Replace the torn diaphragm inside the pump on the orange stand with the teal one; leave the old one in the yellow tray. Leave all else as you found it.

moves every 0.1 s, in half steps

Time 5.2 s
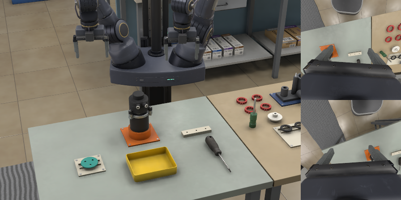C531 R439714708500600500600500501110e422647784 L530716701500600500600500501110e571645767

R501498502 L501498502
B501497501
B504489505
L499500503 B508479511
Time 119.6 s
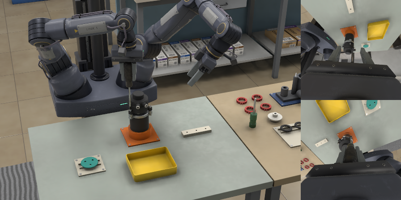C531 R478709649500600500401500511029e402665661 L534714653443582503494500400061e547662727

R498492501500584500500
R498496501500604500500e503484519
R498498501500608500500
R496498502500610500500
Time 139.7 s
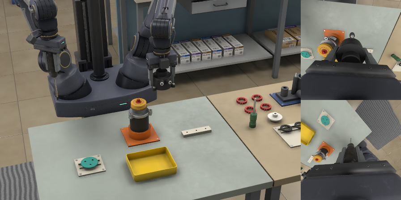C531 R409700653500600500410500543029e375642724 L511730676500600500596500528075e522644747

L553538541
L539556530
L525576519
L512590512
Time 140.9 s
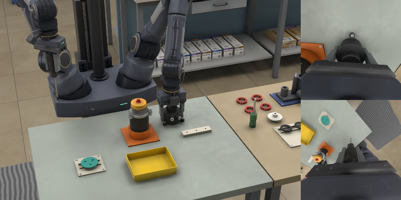C531 R409700653500600500410500543029e375642724 L519776683500600500596500528075e529651724

L499504503e507506496
hold
hold
hold
L500498500500500500521
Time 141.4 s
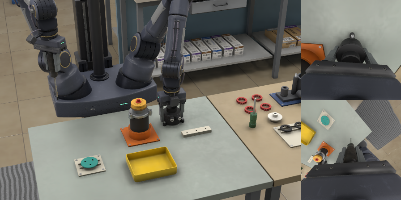C531 R409700653500600500410500543029e375642724 L519776683500600500596500528075e530652724

hold
hold
L499498503
hold
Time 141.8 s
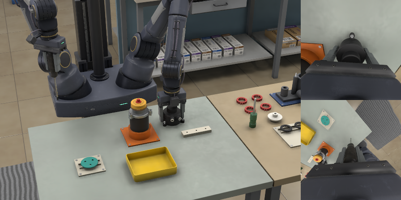C531 R409700653500600500410500543029e375642724 L519776682500600500596500528087e530652724

hold
hold
hold
hold
hold
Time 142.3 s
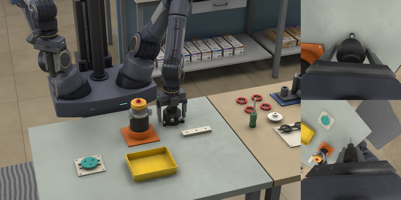C531 R409700653500600500410500543029e375642724 L519776683500600500596500528096e530652724

L499480503
L499458503
L499436503
L500420500500500500484
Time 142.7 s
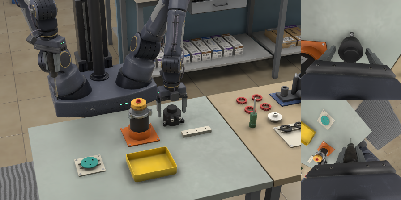C531 R409700653500600500410500543029e375642724 L519768683500600500596500528096e528649732

L499410498
L496404497
L492400497
L488404495
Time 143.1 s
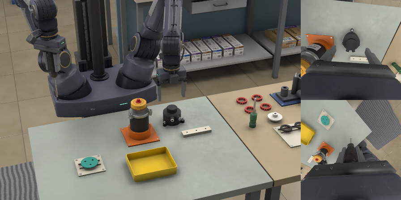C531 R409700653500600500410500543029e374642724 L519748682500600500596500528085e524645746

L478420486
L464436477500498500500
L448458463
L434478452
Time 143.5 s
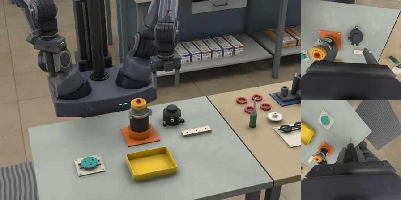C531 R409700654500600500410500543029e375642724 L511734677500600500596500529080e523644748

L423492442
L416498439
L421502443
L429502450
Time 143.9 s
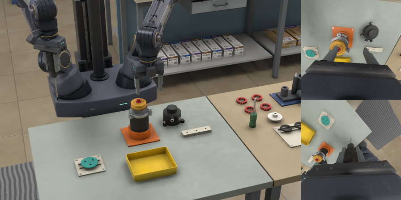C531 R409700653500600500410500543029e375642724 L494733664501600501596499529080e521646732

L447500464
L464500477
L484500490
L495500498
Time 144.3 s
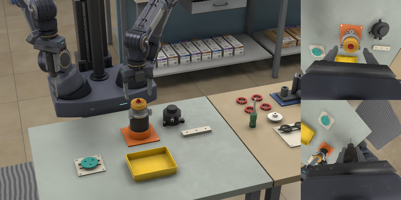C531 R409700653500600500410500543029e375642724 L486733658501600500596499529080e518647724

hold
hold
L502510504
L502524504
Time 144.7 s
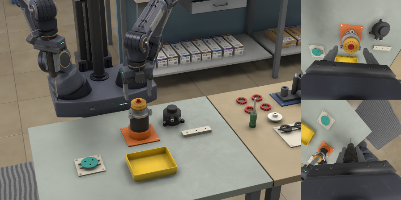C531 R409700653500600500410500543029e375642724 L486735658500600500596500529080e518647723

L502534504
L501534502
L501528502
L499520503
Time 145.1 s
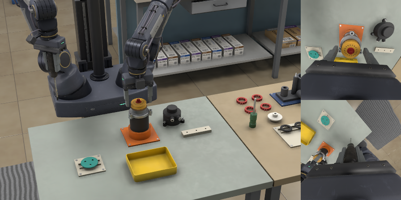C531 R409700653500600500410500543029e375642724 L486742658500600500596500529080e518648721

L499510503
hold
hold
L501498502500500500474
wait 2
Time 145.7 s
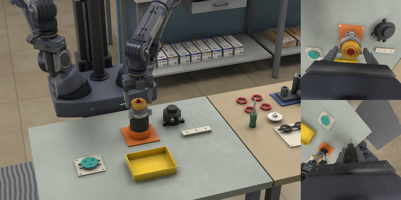C531 R409700653500600500410500543029e375642724 L486743658500600500596500529080e518649720

hold
hold
hold
L499500503498500501493
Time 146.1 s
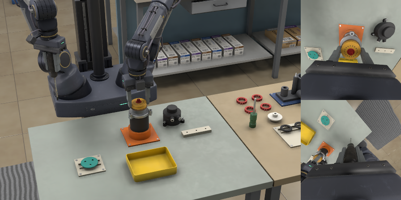C531 R409700653500600500410500543029e375642724 L486743658500600500596500529059e518649720

L499500503498500501504
hold
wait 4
L499486503
L499470503
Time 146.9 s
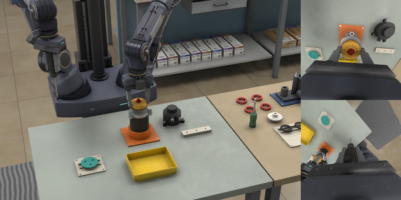C531 R409700653500600500410500543029e375642724 L486742658500600500596500529059e518648721

L501462502500500500500
L504466503
L513472505
L527482509
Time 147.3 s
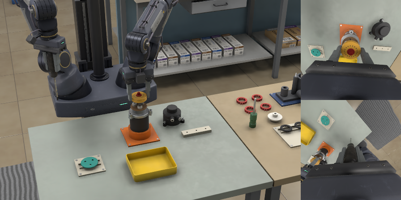C531 R409700653500600500410500543029e375642724 L487735658500600500596500529059e519647724

L554494518
L580500527
L596504533
L601508533
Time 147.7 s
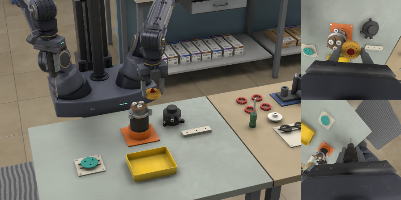C531 R409700653500600500410500543029e375642724 L500734662500600500596500529059e523646733

L599514534
L596522533
L587536531
L580552527
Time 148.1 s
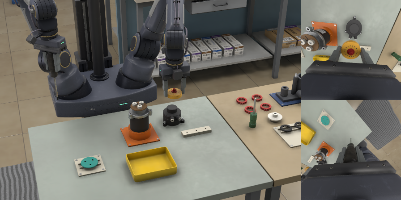C531 R409700653500600500410500543029e375642724 L523740670500600500596500529059e526646740

L572568525
L564580522
L559584520
L557584521
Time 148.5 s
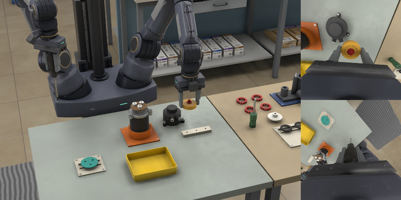C531 R409700653500600500410500543029e375642724 L538757674500600500596500529059e531649735

L554580520
L549574518
L535560512e533528473
L516544505
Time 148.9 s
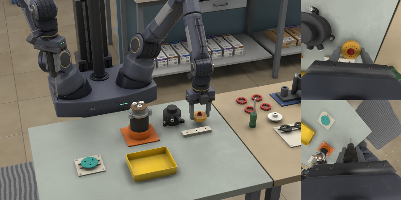C531 R409700653500600500410500543029e375642724 L548773678500600500596500529059e538655728

L504530505
L499518503
hold
L498500501
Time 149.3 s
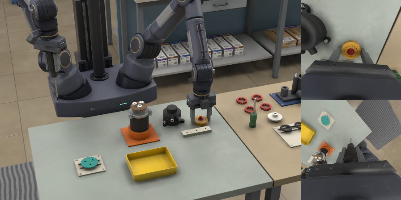C531 R409700653500600500410500543029e375642724 L549778678500600500596500529059e539657725

hold
hold
L501500502500500500520
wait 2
L498500501
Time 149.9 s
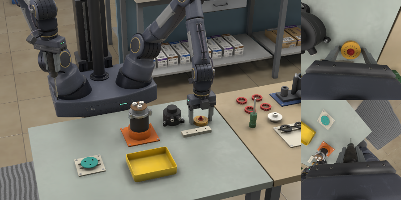C531 R409700653500600500410500543029e375642724 L549778678500600500596500529079e540657725

hold
hold
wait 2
L499478503
L496454500500500500504
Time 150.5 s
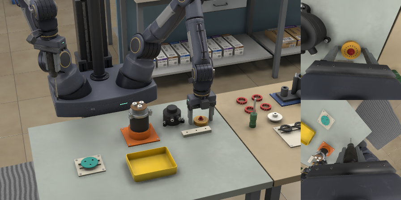C531 R409700653500600500410500543029e375642724 L549776678500600500596500529079e539657726

L479434494
L461422488
L446416484
R498498501 L438416483
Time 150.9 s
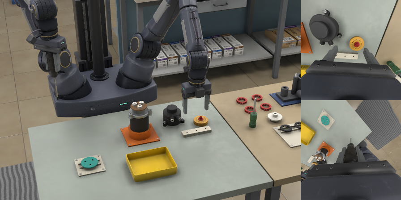C531 R409700653500600500410500543029e375642724 L542761675500600500596500529083e533650734

L433414482
L432418480
L428428480
L424444477
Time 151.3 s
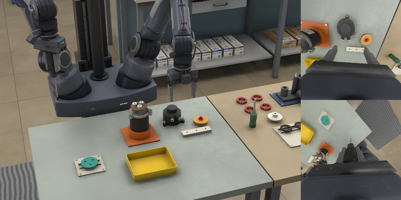C531 R409700653500600500410500543029e374642724 L527743671500600500596500529083e527646739

L413460473
L409476473
L401490471
L399498472
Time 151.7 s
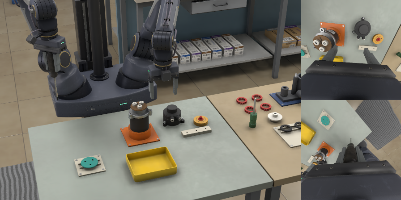C531 R409700653500600500410500543029e374642724 L508737665501600500596499529083e524646734

L401502471
L413502476
L430500481
L454500489
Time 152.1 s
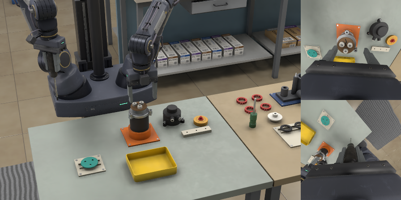C531 R409700653500600500410500543029e375642724 L490738659501600500596499529083e519647724

L479500494
hold
hold
hold
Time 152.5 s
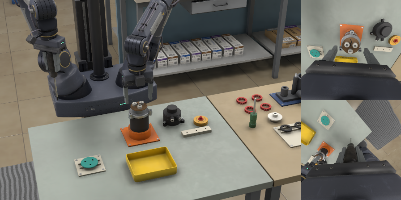C531 R409700653500600500410500543029e375642724 L486738658500600500596500529083e518648722

hold
L499516503
L499530503
L499532503
